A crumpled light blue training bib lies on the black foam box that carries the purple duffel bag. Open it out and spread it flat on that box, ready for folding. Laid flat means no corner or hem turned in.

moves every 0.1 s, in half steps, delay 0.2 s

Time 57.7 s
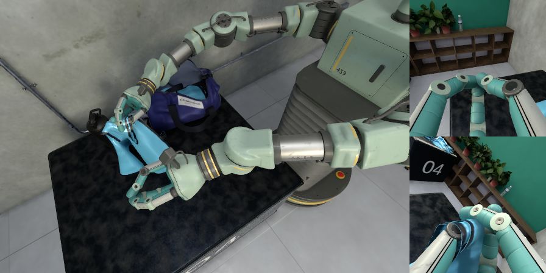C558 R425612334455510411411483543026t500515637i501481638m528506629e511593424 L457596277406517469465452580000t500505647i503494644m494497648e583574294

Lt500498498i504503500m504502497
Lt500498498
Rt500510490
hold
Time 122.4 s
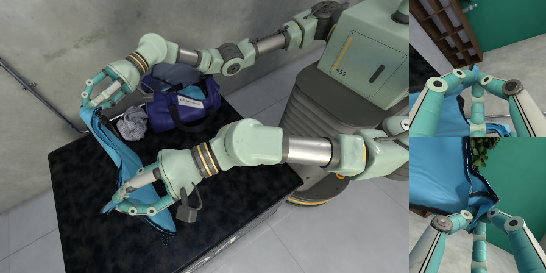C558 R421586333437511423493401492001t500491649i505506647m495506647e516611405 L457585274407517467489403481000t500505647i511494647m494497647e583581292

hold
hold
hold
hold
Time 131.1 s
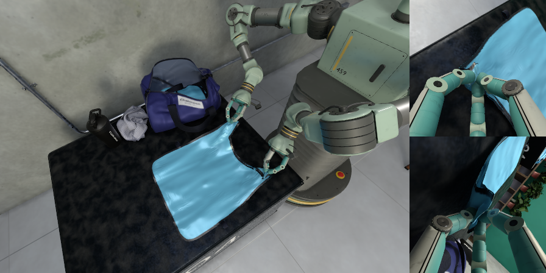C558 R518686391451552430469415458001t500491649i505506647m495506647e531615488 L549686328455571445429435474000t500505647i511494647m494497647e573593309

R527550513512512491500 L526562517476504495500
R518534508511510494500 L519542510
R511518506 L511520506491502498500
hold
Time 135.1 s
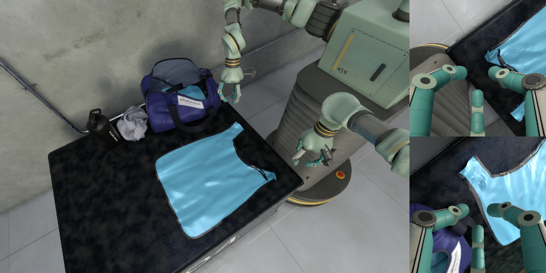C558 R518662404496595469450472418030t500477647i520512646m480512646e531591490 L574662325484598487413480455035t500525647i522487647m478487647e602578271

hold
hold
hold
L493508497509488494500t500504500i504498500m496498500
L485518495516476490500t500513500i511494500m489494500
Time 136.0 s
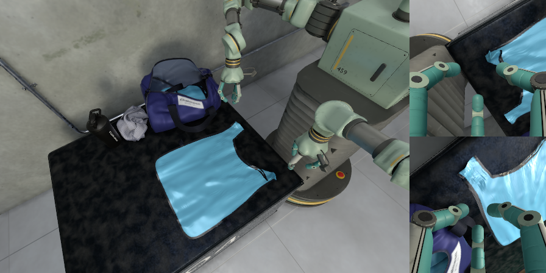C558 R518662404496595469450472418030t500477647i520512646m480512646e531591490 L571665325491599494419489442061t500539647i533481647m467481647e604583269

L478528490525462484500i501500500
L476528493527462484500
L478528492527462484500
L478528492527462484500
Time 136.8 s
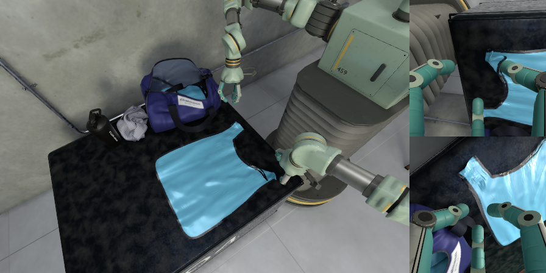C558 R518662404496595469450472418030t500477647i520512646m480512646e531591490 L564675323507597523452524415070t500543647i537479647m462479647e610600263

L480536492528462486500
L480542494528462486500
L483552497526462488500
L484560501525464491500
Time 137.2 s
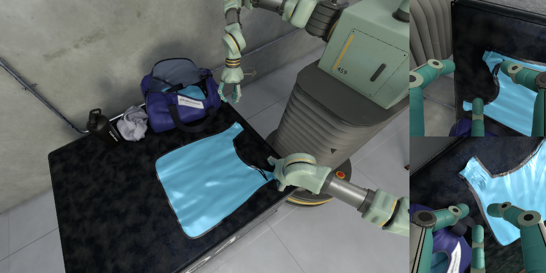C558 R518662404496595469450472418030t500477647i520512646m480512646e531591490 L560681322509592539474540412070t500543647i537479647m462479647e612609262

L488568502523466495500
L491568504520470498500
L496548503514480499500
hold
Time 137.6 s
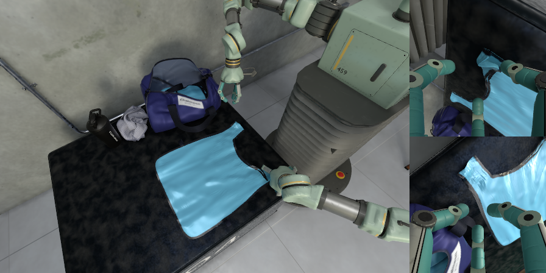C558 R518662404496595469450472418030t500477647i520512646m480512646e531591490 L557691323504585553494553416070t500543647i537479647m462479647e615620263

hold
L502500502
hold
hold
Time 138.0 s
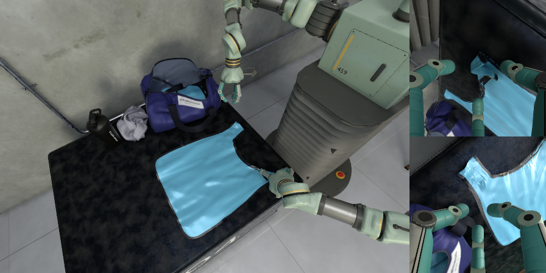C558 R518662404496595469450472418030t500477647i520512646m480512646e531591490 L556696323501582557500557418070t500543647i537479647m462479647e618626263

L502498500
L500498502
L499498513
L497500523
L495500534
L493500536
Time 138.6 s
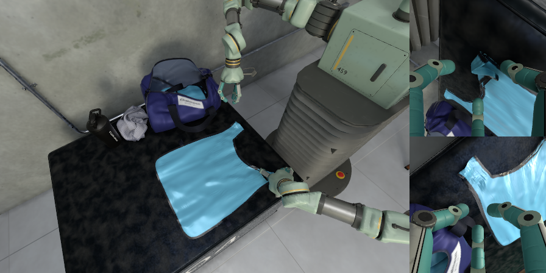C558 R518662404496595469450472418030t500477647i520512646m480512646e531591490 L556696324501582557500557418070t500543647i537479647m462479647e618627264

L495500536
L497500535
L499500535
L501498535
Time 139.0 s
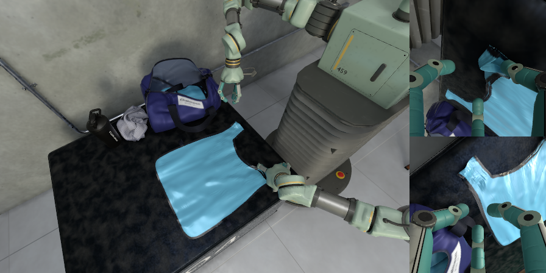C558 R518662404496595469450472418030t500477647i520512646m480512646e531591490 L555697330501582557500557418070t500543647i537479647m462479647e615628266

L503498532
L505498532
L507498533
L509496533
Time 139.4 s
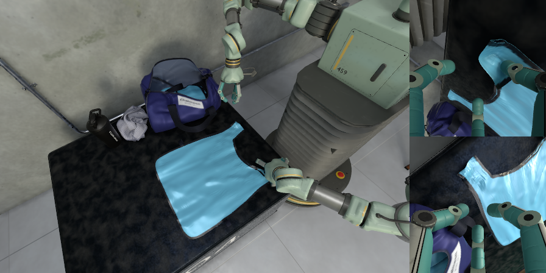C558 R518662404496595469450472418030t500477647i520512646m480512646e531591490 L554697335501582557500557418070t500543647i537479647m462479647e613629267

L509496533
L509498531
L507498523
hold
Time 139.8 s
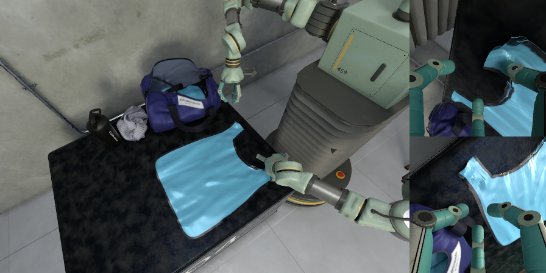C558 R518662404496595469450472418030t500477647i520512646m480512646e531591490 L555697341501582557500557418070t500543647i537479647m462479647e611630269

hold
hold
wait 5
R507538484510498500500t500505500i496498500m504498500 L502500502
R508578468520496498500 L504502501
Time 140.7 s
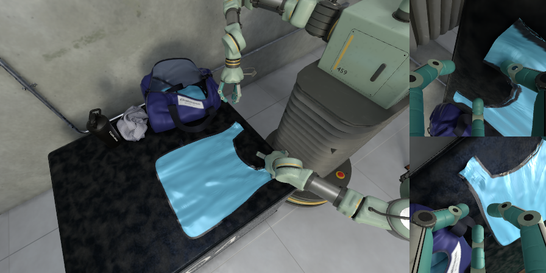C558 R518662404496595469450472418030t500477647i520512646m480512646e531591490 L556697343501582557500557418070t500543647i537479647m462479647e611630269

R511610455530496496500t500505500i496498500m504498500 L507502505
R511620453532496495500t500505500i496498500m504497500e423522359 L511502506
R512616459530496498500i496498500m504497500e437530364 L516500507e501500496
R511608467526496499500t500501500i500499500m501499500e450536380 L516496507
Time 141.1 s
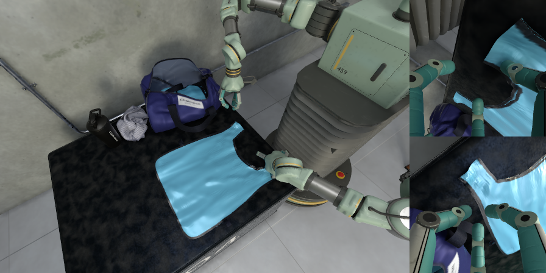C558 R519673400498597478451480415021t500482647i517510646m484510646e524592479 L556697344501582557500557418070t500543647i537479647m462479647e611631270

R510590478520498500500t500505498i494496497m506496497 L513480505
R508574488514500499500t500501500i498499500m501499500 L510464500498500502500
R509562496510500500500t500504498i495497498m505497498 L508442482491508506500
R511552504508500498500t500507497i492495496m508496496e495542477 L507422464482516510500
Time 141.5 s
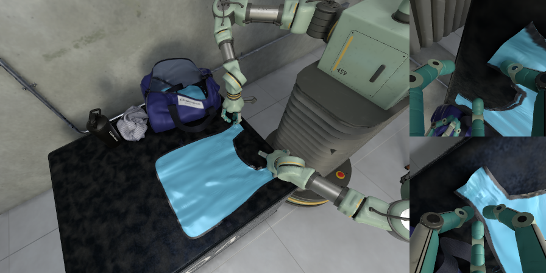C558 R520691394500600494452494412013t500486646i514508646m487507646e514597459 L558697345501582557500557418070t500543647i537479647m462479647e611630269

R515538513506500499500t500498501i501501501m499501501e501542496 L510408449474522514500
R519522523e506532517 L516406441472526514500
R522508528e507518525 L526408437472526512500
R523502530i502501501e507508525 L532412436471526510500
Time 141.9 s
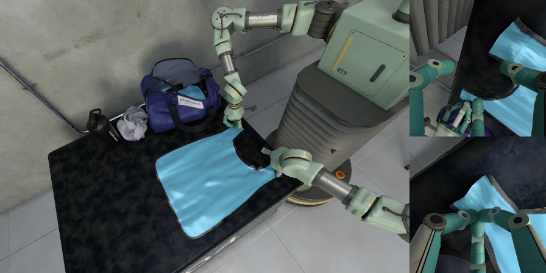C558 R521701395501600499452500412002t500491645i508504644m492504644e513604454 L559686340500586550491550414070t500543647i537479647m462479647e611620265

R523498530e508504527 L537416435473526510500
R522498528 L539418435473526508500
R517498521 L541420432473526508500
L538422437475524507500
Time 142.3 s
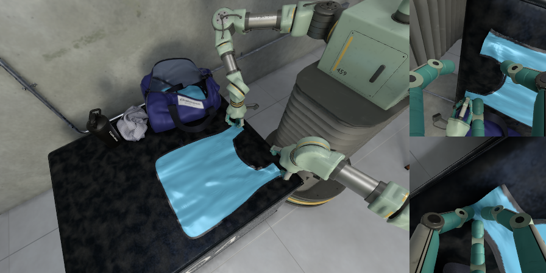C558 R525702399501600499452500412011t500486647i512507646m488507646e514606458 L563672329500593536475535410070t500543647i537479647m462479647e614604261

L527442453483516506500
hold
L506488491496504501500
hold
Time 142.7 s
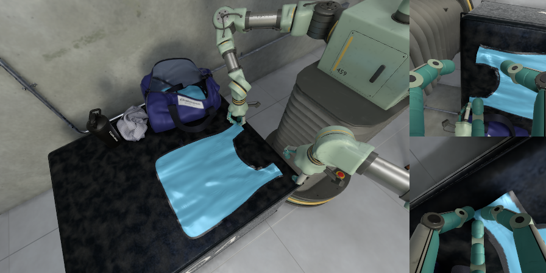C558 R527702402501600499452500412011t500486647i512507646m488507646e515606461 L569660318500597523462521410070t500543647i537479647m462479647e620591257

hold
L502498502
hold
hold
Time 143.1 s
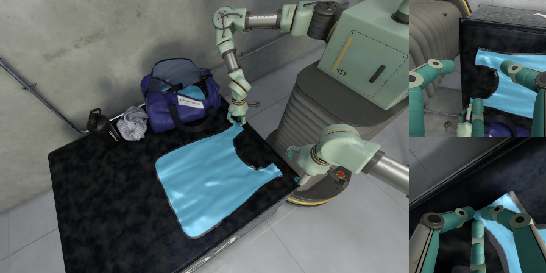C558 R527702402501600500452500412011t500486647i512507646m488507646e515606461 L570659317500598521461519410070t500543647i537479647m462479647e621590257

R500498502
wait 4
R502502502t500492500i508504500m492505500
R505504503t500483500i515509500m485509500
R507504505t500478500i520511500m480511500
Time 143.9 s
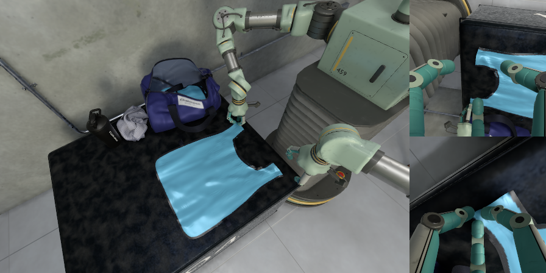C558 R526703402501600500452500412012t500486647i512507646m488507646e515606461 L570659317500598521461519410070t500543647i537479647m462479647e621590257

R510498508
R509480506i509505500
R507458505500498500500
R505428503496488503500m499501500
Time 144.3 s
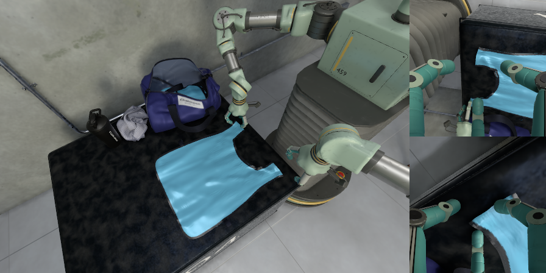C558 R527703403501600500452500412056t500463647i531517646m469517646e516607462 L570659317500598521461519410070t500543647i537479647m462479647e621590257

R501404504491478504500
R499390506484470503500
R496388509480466502500
R490398510478464503500
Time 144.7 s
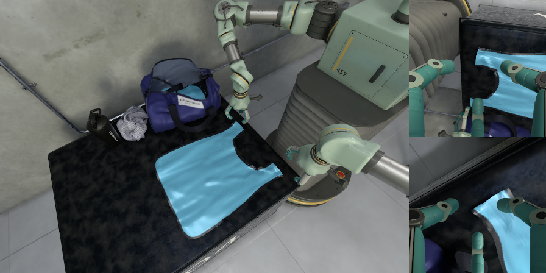C558 R528692404500600497458497409059t500462647i533519646m467519646e517601466 L570659317500598521461519410070t500543647i537479647m462479647e621590257

R484408513478462501500
R481416514478462501500
R479420515477462499500
R478424513476464501500
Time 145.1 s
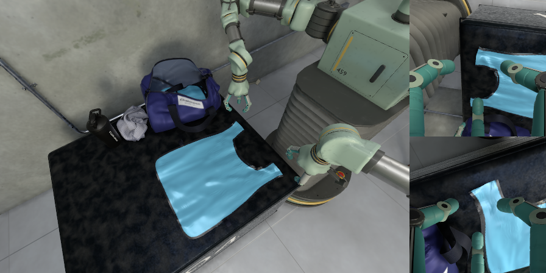C558 R526675405501599484478485404060t500462647i533519646m467519646e523595479 L570659317500598521461519410070t500543647i537479647m462479647e621590257

R480428512478466501500
R486448509484474499500
R493470506
R498488502496494501500
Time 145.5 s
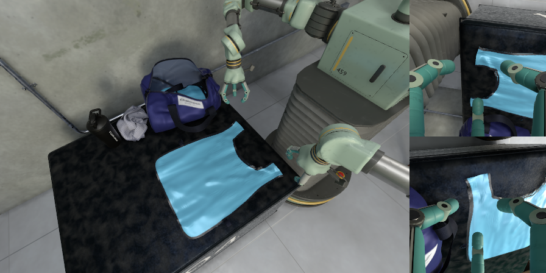C558 R522663407505596472497472404060t500462647i533519646m467519646e531594491 L570659317500598521461519410070t500543647i537479647m462479647e621590257

hold
hold
hold
hold
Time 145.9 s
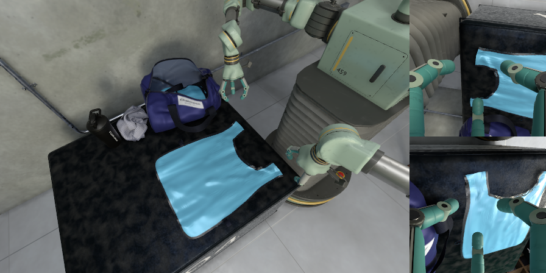C558 R521661408507595470502470405060t500462647i533519646m467519646e533594493 L570659317500598521461519410070t500543647i537479647m462479647e621590257

hold
hold
hold
hold
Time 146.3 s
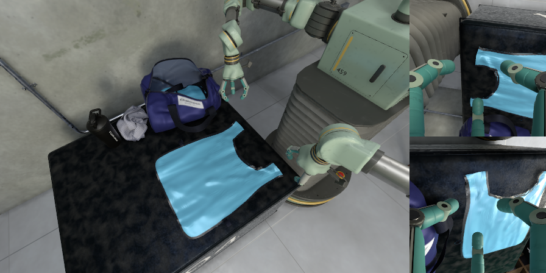C558 R521661408507595470502469405060t500462647i533519646m467519646e533594493 L570659317500598521461519410070t500543647i537479647m462479647e621590257

hold
hold
hold
hold
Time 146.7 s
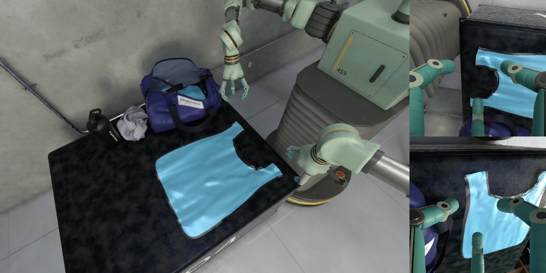C558 R521661408507595470502470405060t500462647i533519646m467519646e533594493 L570659317500598521461519410070t500543647i537479647m462479647e621590257

done
